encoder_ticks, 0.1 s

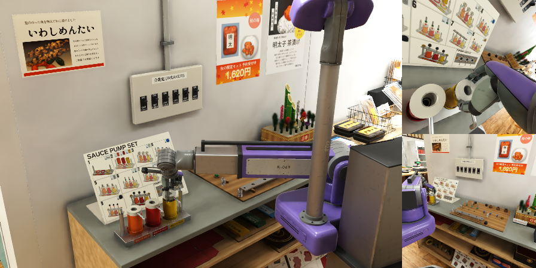R joints -65 90 131 -37 -91 91, 415 520 129, 0 0 -100, 90 -44 0, 47, tips 16 15 122, 24 76 123, 6 77 123, -8 28 65, -17 31 56. Torso joints 630. Base. Camera -939 933 925, 86 -35 -36, -38 -92 0
1308,3072,131,1625,1016,3084,47,16,15,122,24,76,123,6,77,123,-8,28,65,-17,31,56,630,0,0,2048

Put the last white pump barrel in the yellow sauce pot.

1307,3069,131,1625,1019,3086,32,18,45,113,22,59,120,6,60,118,-8,28,64,-16,31,58,630,0,0,2048
